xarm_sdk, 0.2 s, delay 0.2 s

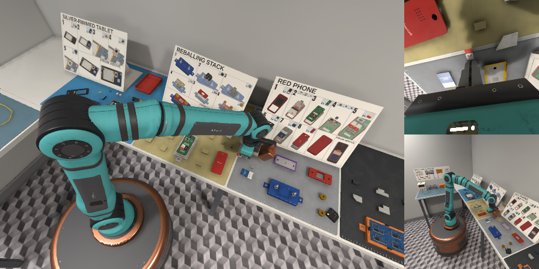R 587 -382 16, 1 -7 -100, 98 21 0, 3. Camera 108 -433 780, 49 29 -82, 58 -81 6
arm.set_servo_cartesian([587.3, -382.1, 15.7, -179.9, 3.9, 101.9])
arm.set_gripper_position(22)

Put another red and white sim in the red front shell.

arm.set_servo_cartesian([581.8, -357.4, 25.2, -180.0, 19.5, 101.8])
arm.set_gripper_position(169)
